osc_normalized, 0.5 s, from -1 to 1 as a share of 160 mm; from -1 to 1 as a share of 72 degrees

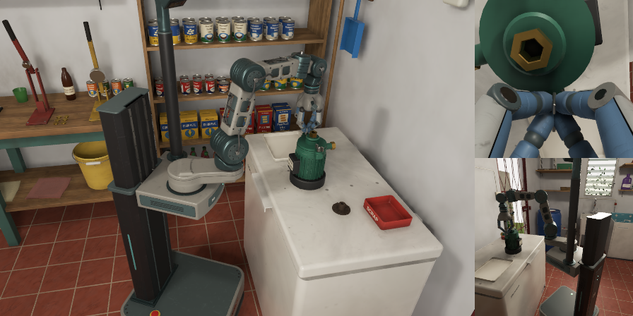R 458 330 223, 0 0 -100, -88 48 0, 5, tips 0 -12 156, 13 0 156, 0 11 155, -11 0 155. Base. Camera 589 -1018 927, -25 80 -54, 95 31 1

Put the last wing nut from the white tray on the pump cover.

[0.000, -0.002, -0.020, 0.000, 0.000, 0.000, 1.00, 0.000, 0.000, 0.000, 0.000, 0.000, 0.000, 0.000, 0.000, 0.000, 0.000, 0.000, 0.000, 0.000, 0.000, 0.000]
